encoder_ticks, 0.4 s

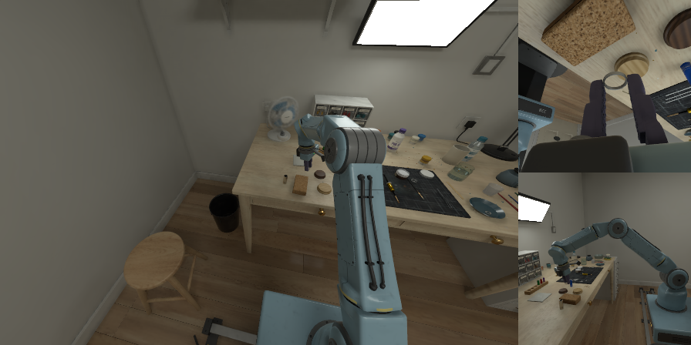R joints -10 44 4 71 -38 87 -70, 648 98 117, -9 -19 -98, 89 -46 1, 21. Torso joints 394. Base. Camera 22 200 628, 73 14 -67, 19 -98 0
1929,2554,2091,2856,1617,3033,1254,21,394,0,0,2048

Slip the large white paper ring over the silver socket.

1832,2607,2095,2782,1558,3100,1226,16,394,0,0,2048
